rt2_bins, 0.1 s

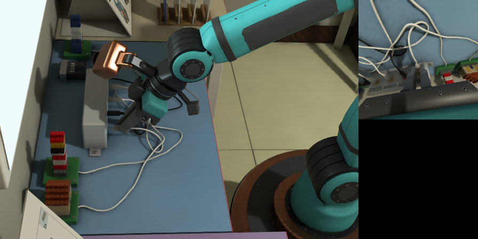R 570 152 50, 53 15 -83, -27 96 0, 11. Camera 361 930 827, 9 -73 -68, -98 -19 8

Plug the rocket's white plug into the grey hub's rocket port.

0 130 128 128 128 128 128 254
